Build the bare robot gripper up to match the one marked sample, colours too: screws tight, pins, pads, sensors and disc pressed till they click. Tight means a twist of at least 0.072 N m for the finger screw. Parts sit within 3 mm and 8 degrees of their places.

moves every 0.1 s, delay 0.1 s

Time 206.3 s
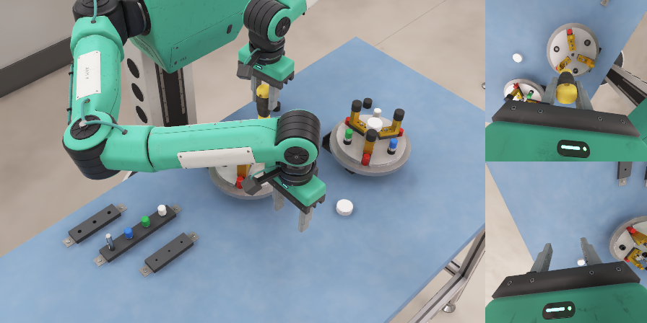C548 R525728415501600500434500575056e436694432 L513718484500600501425500566032e575646551

L500503501499510500500
L500503501499510500500
L500499501500496500500
hold
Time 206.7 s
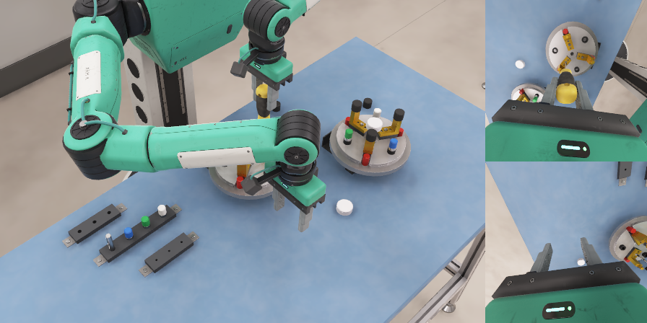C548 R525728415501600500434500575056e436694432 L513718484500600501433499574032e575647551

hold
hold
hold
L500494502
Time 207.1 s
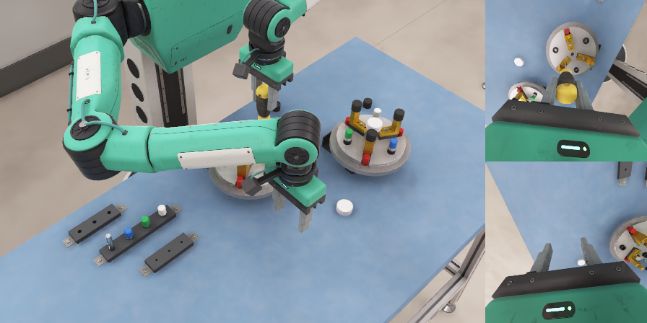C548 R525728414501600500434500575056e436694432 L513718483500600501428499570032e575647551

L500490502
L499491501500495500500
L498495500500488500500
L497497498500478500500
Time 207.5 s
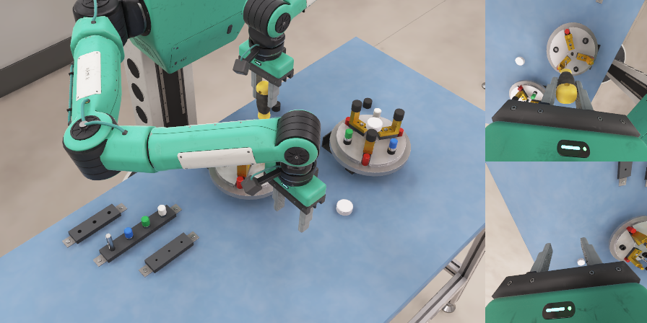C548 R525728415500600500434500575056e436694432 L513716483500600501425499566032e574645552

L496498497499469500500
L495498497499464499500e485486499
L494498497500463499500e483485499
L494498496500463500500e483487498
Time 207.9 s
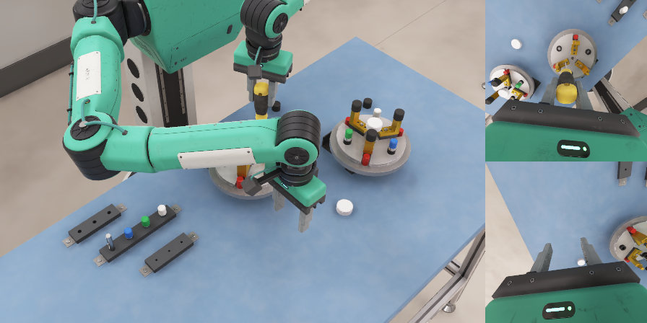C548 R525729414500600500434500575056e436694432 L511715481501600501403500524032e568639551

L495499496499463500500
L495499497499463499500
L495498497500463499500
L494498496500463500500
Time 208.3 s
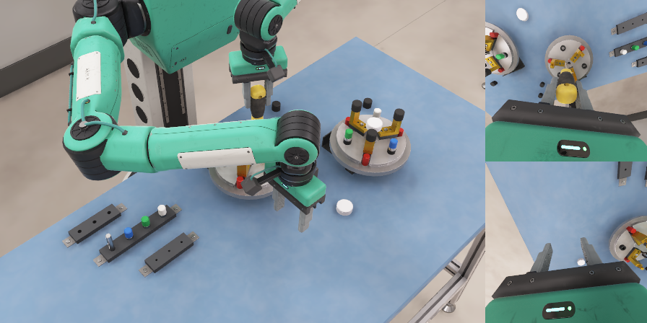C548 R525729414500600500434500575056e436694432 L509715479501600501403501475032e562634552

L494498496499463500500
L495498497499463500500e480488499
L495498497500463500500e478488499
L494499497500463500500
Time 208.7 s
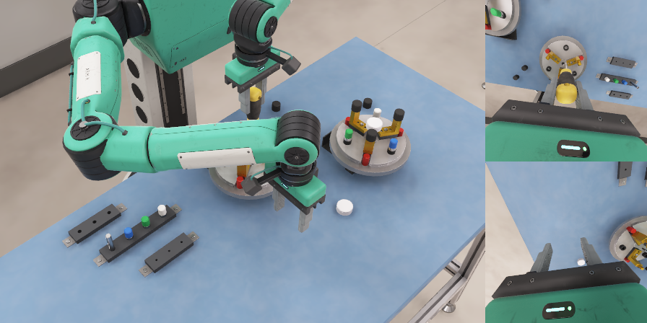C548 R525728414500600500434500575056e436694432 L507715477501600501437501422032e552627552

L494499497500463500500
L495498497499466500500
L496498497499471499500
L497499499500479499500
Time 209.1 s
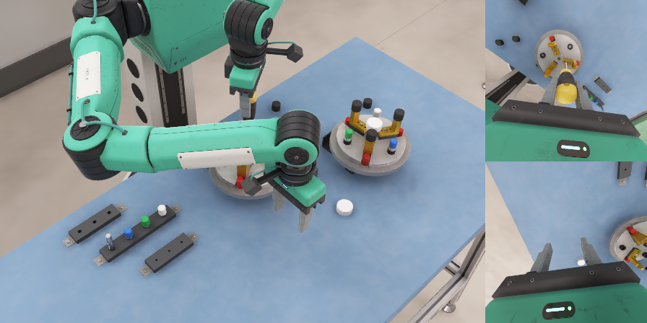C548 R525729414500600500434500575056e436694432 L504715475501600501485501401032e543623552

L498498500500487500500
L500499501500494501500
hold
L501499502500500500500
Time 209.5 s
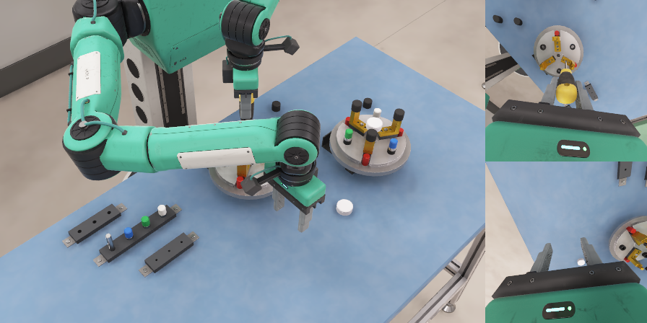C548 R525729414501600500434500575056e436694432 L503715474500600501503501400032e541623552

hold
hold
L499502501500501500500
L499505500500502500500
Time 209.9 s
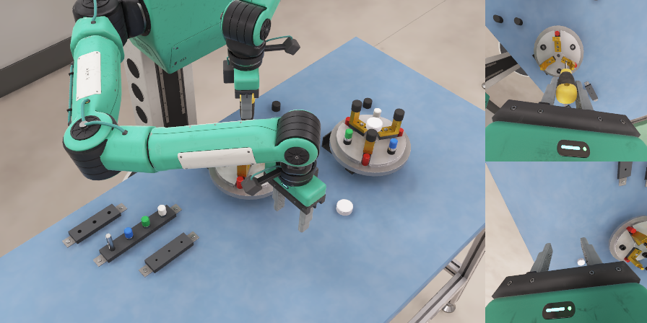C548 R525729414501600500434500575056e436694432 L503715474501600501502501400032e541623551

L500508501500503500500
L500509501500504500500
L500506501499513500500
L500504501499526500500
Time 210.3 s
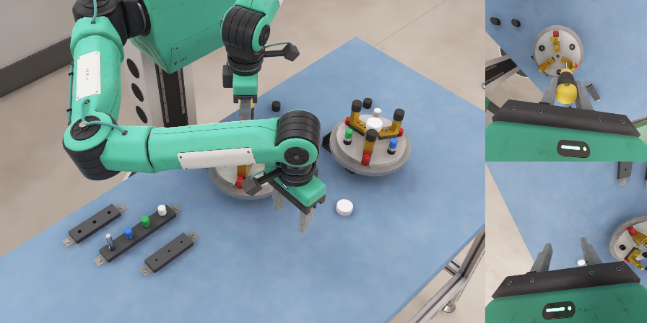C548 R525728415501600500434500575056e436694432 L503717474501600502496502400032e542625550

L500504501500541501500
L500504500500553501500
L500504500500557501500
L500504500500558501500e524524490
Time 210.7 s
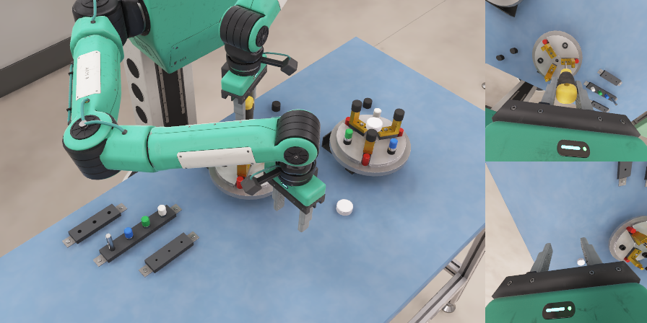C548 R525729414501600500434500575056e436694432 L503717473501600501436502423032e552632546

L499505501499559501500e521523491
L499505501499558501500e520524491
L499504501499558501500e519525491
L499504501500559501500e518526491
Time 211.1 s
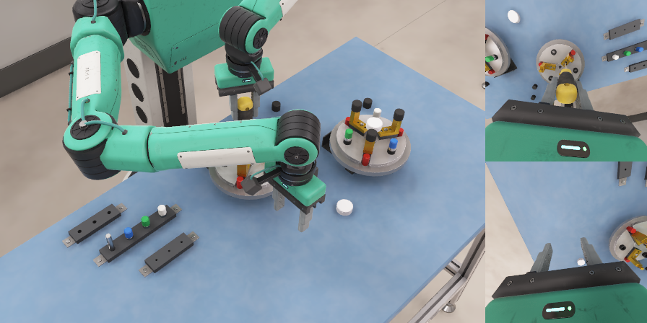C548 R525728415501600500434500575056e436694432 L503718473501600501401501490032e558639544

L499504502500559501500e517526491
L500504502500558502500e515525492
L500504502500559502500
L500504502500559501500
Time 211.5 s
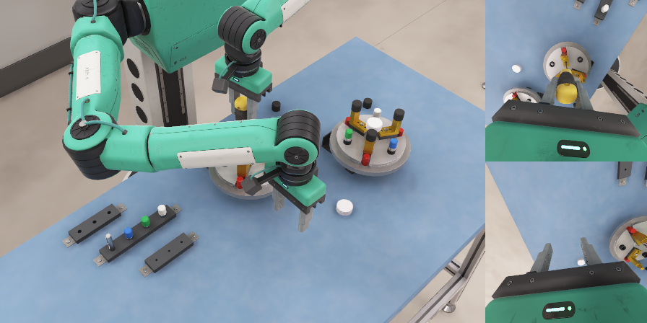C548 R525729415501600500434500575056e436694432 L502718473501600501429499570032e564648541

L500504502499559501500
L500504502500558502500e510522495
L501504502500558501500e508520495
L500504502500558501500e508521495
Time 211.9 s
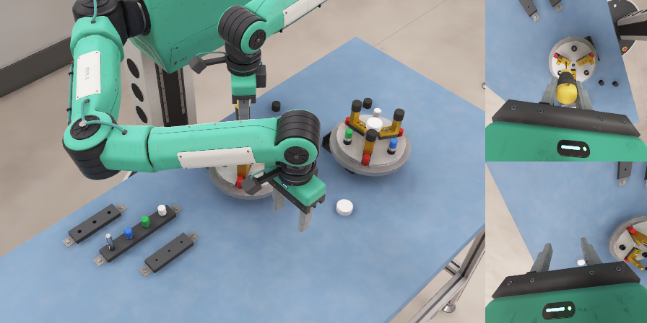C548 R525729415501600500434500575056e436694432 L502718474500600502519498598032e569658538

L501504502500559501500e508521495
L501504501500559501500e506520495
L501504501500559501500e506520496
L501504501499557501500e505519496
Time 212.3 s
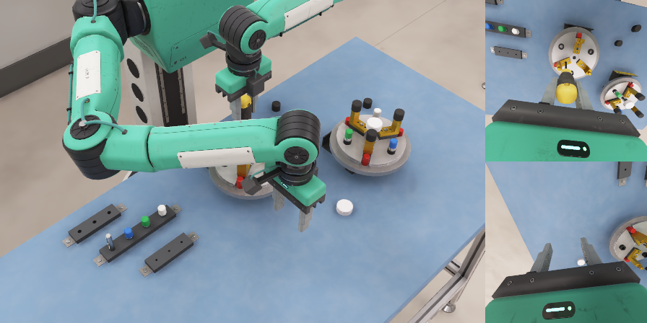C548 R525728415501600500434500575056e436694432 L502718474501600502588498548032e571665536

L501504501499547501500e504515497
L501503500499532501500
L500497501499506500500
L499491501499481500500
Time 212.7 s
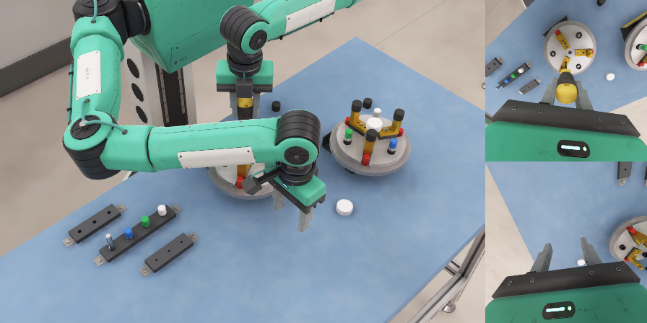C548 R525729415501600500434500575056e436694432 L503718474500600502600500492032e571668536

L499491501499460500500
L499495502500448500500
L499498503500443500500e496484504
L499498502500442500500
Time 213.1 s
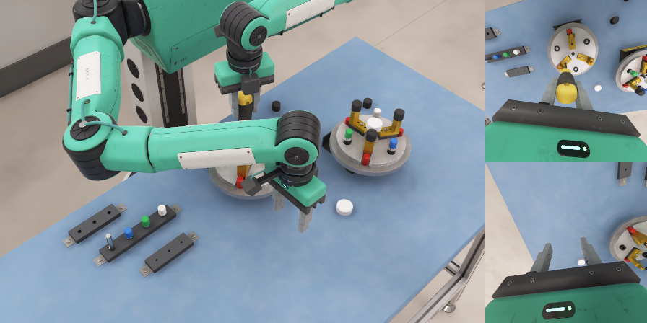C548 R525728414501600500434500575056e436694432 L502715474500600502590499543032e571664537

L499498501500442500500
L499499500500442499500
L499499500500441499500e492482504
L500499501499441500500
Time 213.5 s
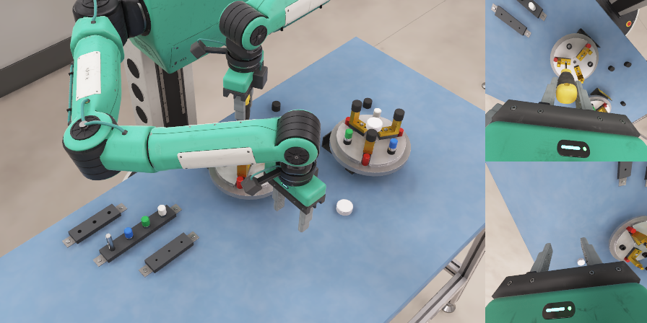C548 R525729414500600500434500575056e436694432 L502715474500600502513498599032e567655539

L501498501499442500500
L501499501500442500500e490481506
L500499501500442499500
L500498501500441499500
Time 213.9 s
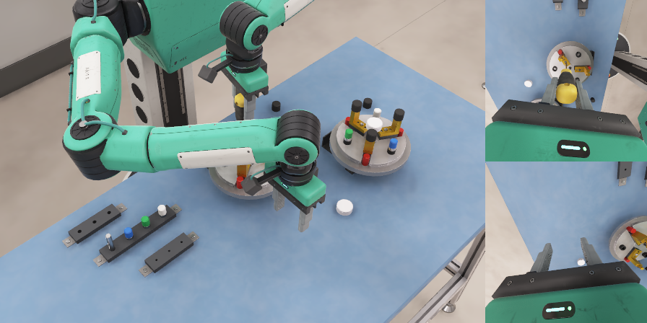C548 R525729415500600500434500575056e436694432 L502715473499600501440499580032e565648541

L501498501500441500500
L502499502500442500500e485481506
L502499502500442499500
L501499502500442499500
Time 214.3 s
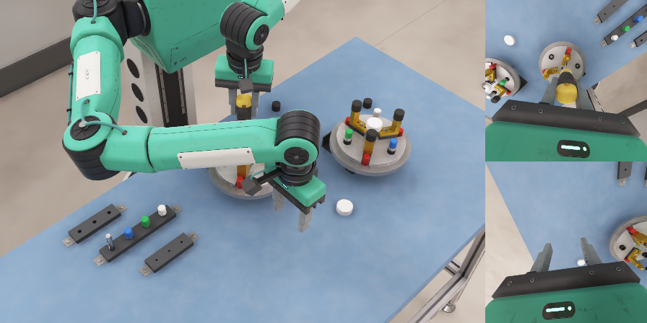C548 R525729414500600500434500575056e436694432 L503715473500600501400499504032e559639545

L501499502500442499500
L501500503500442499500e477480506
L501500503500441499500
L501499503499443499500
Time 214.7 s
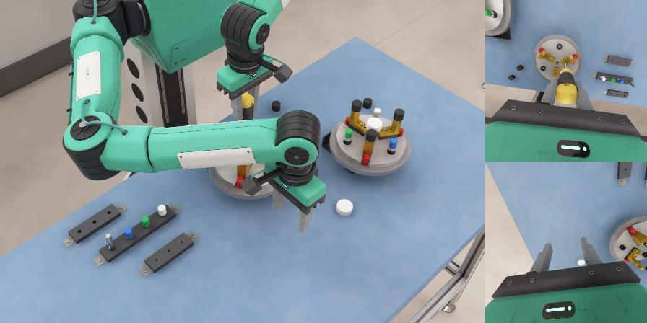C548 R525728414500600500434500575056e436694432 L503716473500600501443501418032e547627549

L500499503499454500500
L501498502500466500500
L501499502500482500500
hold
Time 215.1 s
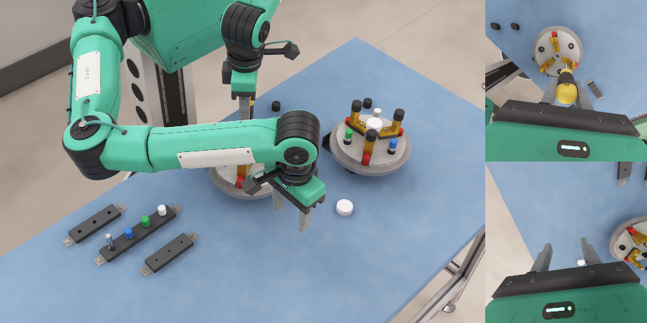C548 R525728415500600500434500575056e436694432 L503716474501600501501501400032e540623551

hold
L500498502500500500500
L500500502
L500505501500502500500
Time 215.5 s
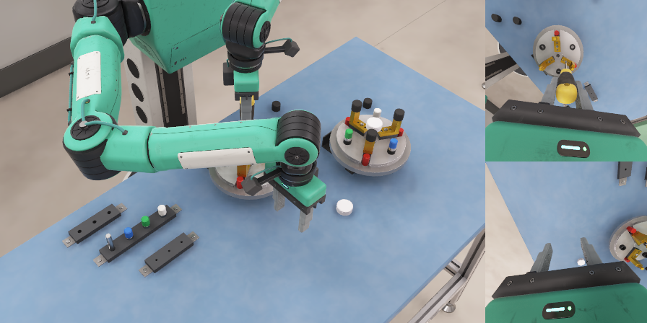C548 R525729415500600500434500575056e436694432 L503716474501600501503501400032e540623551

L500509501500506500500
L500507501500515500500
L500503501500526500500
L500504501500541501500
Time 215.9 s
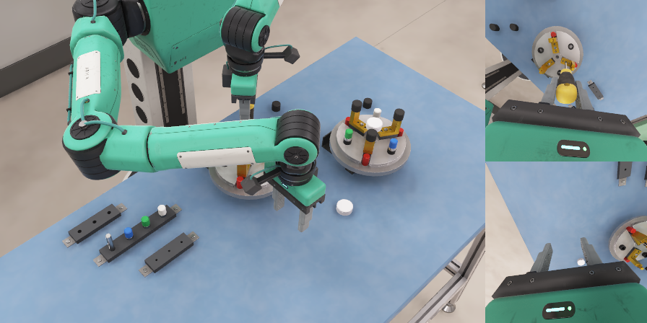C548 R525728415501600500434500575056e436694432 L503718474501600501487501401032e541624550

L500504500500553501500e525521490
L500504500500558501500e525523490
L499504500500558501500e525525490
L499504500500558501500e523526490
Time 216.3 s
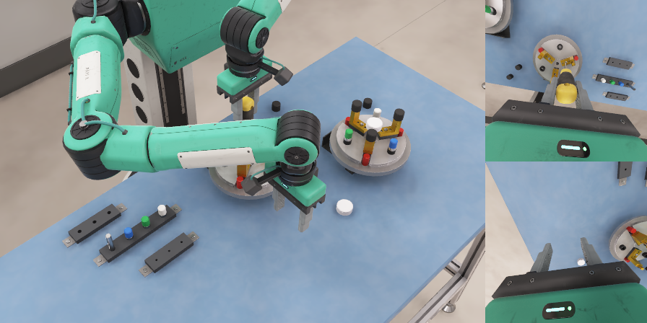C548 R525729415501600500434500575056e436694432 L503718473501600501421501439032e550631547

L499504500500559501500e522526490
L499504501499559502500e521526491
L499504501499559502500e519525492
L499504502499559502500
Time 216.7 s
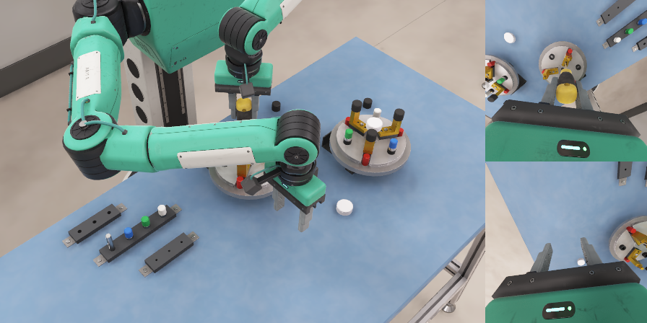C548 R525728415501600500434500575056e436694432 L502718473501600502406500533032e560643542

L499504502499558501500
L499504502499558501500
L499504502500559501500
L500504502500559502500e511522494
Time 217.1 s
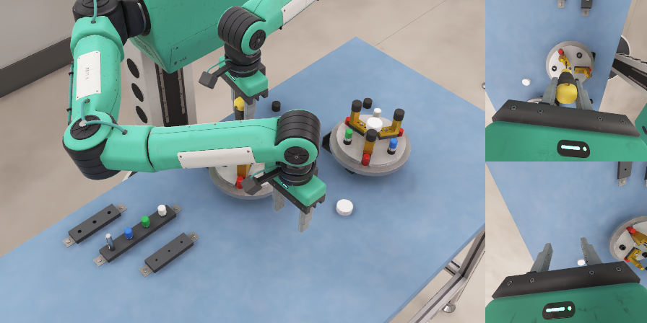C548 R525728415501600500434500575056e436694432 L502718473501600501455499589032e565650540

L500504502500558502500
L500504502500559502500
L500504502500559501500
L501504502500559502500
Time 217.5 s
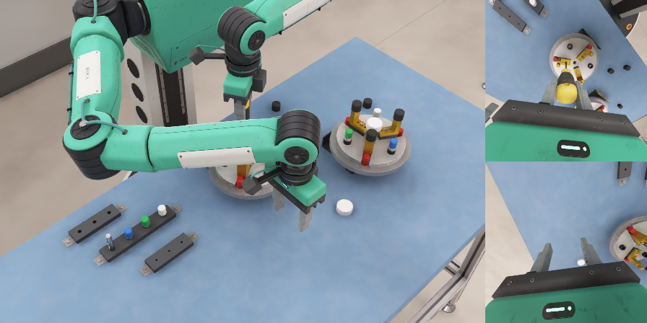C548 R525728415501600500434500575056e436694432 L502718474501600502550498587032e569660537

L501504502499559502500e508519497
L502504502499559502500e506517497
L501504501500556501500e505518496
L501504501500547501500e504517496
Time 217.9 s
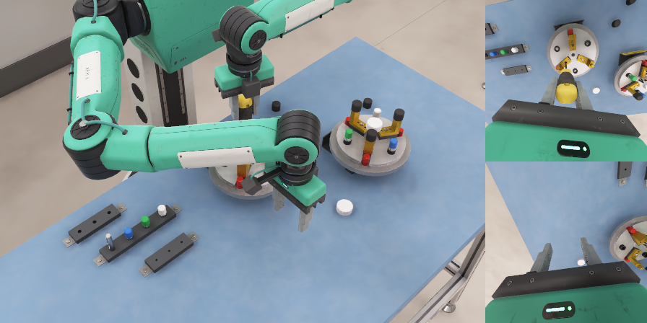C548 R525728415501600500434500575056e436694432 L502718474500600502596499528032e571665536

L501503501500532501500e503511498
L500497501499506501500
L499491501499481500500
L499490502499461499500
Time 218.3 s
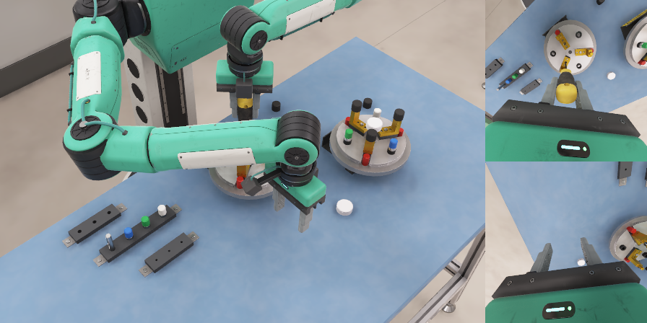C548 R525729414500600500434500575056e436694432 L503716474500600502600500506032e571667536

L498495502500448499500
L498498502500443500500e496485504
L499499501499442500500
L500499501499442500500
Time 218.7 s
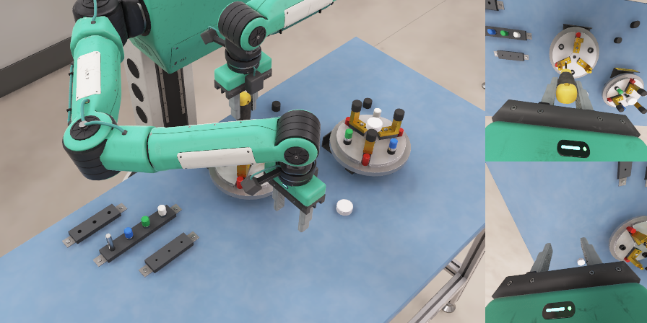C548 R525728414501600500434500575056e436694432 L502715474500600502563499577032e569660538

L499499501500441500500
L499498500500441500500e492482504
L500499500500442499500
L501498501500442499500
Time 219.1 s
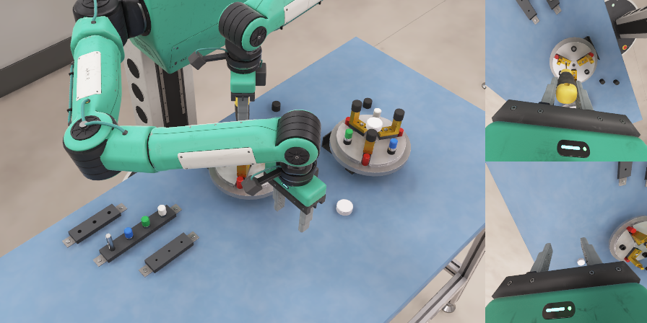C548 R525728414500600500434500575056e436694432 L502715473500600502491498600032e567654539

L501499501499442500500
L501499500499441500500e489480506
L501499501500441499500
L501498501500442499500
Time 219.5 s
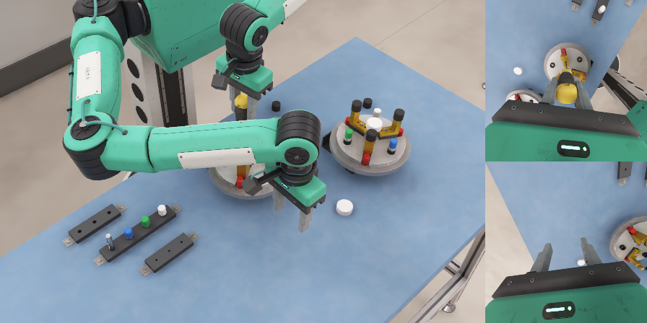C548 R525728415500600500434500575056e436694432 L502716473500600501411499546032e561643543

L501499502500443499500
L502499502500442500500e483480507
L502499502499441500500
L501499503499442499500
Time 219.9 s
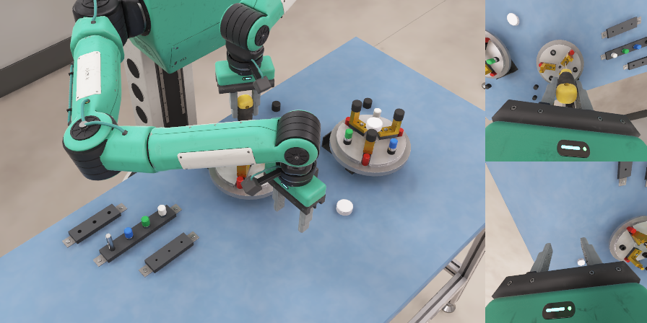C548 R525729414500600500434500575056e436694432 L503716473500600501408500461032e554634546

L501500504500442499500
L501500503500442499500e474482506
L501499503500443500500
L501498503500453500500
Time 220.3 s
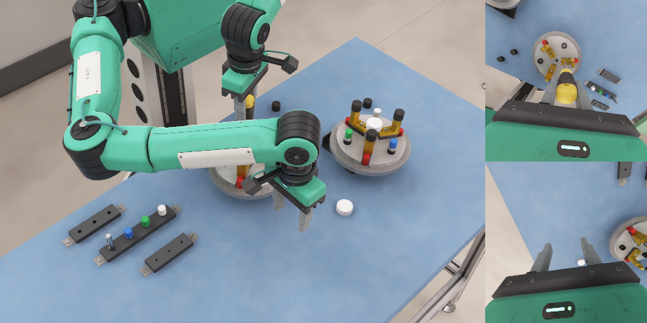C548 R525729414500600500434500575056e436694432 L503716473501600501461501408032e546627549

L501498503500467500500
L501499502500482500500
hold
hold
